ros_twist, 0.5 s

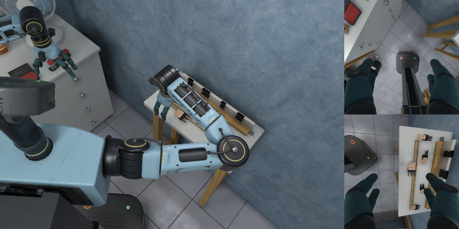R 374 -326 179, 19 -7 -98, 78 -59 19, 98, tips 19 -57 131, 19 58 132, -19 58 132, -19 -58 132. L 443 117 268, 0 0 -100, 0 -100 0, 112, tips 19 66 131, 19 -66 131, -19 -66 131, -19 66 131. Base. Camera -208 -321 1043, 53 -2 -85, 5 -100 5

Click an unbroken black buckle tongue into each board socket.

right_twist: {linear: {x: 0.085, y: -0.068, z: -0.164}, angular: {x: 0.00, y: 0.00, z: 0.00}}
right_gripper: {position: 0.062}
right_thumb: {thumb_x: 0.000, thumb_y: 0.036, thumb_z: 0.001}
right_index: {index_x: 0.000, index_y: -0.030, index_z: 0.001}
right_middle: {middle_x: 0.000, middle_y: -0.030, middle_z: 0.001}
right_ring: {ring_x: 0.000, ring_y: 0.032, ring_z: 0.001}
left_twist: {linear: {x: 0.000, y: 0.000, z: 0.000}, angular: {x: 0.00, y: 0.00, z: 0.00}}
left_gripper: {position: 0.112}
left_thumb: {thumb_x: 0.000, thumb_y: 0.000, thumb_z: 0.000}
left_index: {index_x: 0.000, index_y: 0.000, index_z: 0.000}
left_middle: {middle_x: 0.000, middle_y: 0.000, middle_z: 0.000}
left_ring: {ring_x: 0.000, ring_y: 0.000, ring_z: 0.000}
cmd_vel: {linear: {x: 0.000, y: 0.000}, angular: {z: 0.000}}
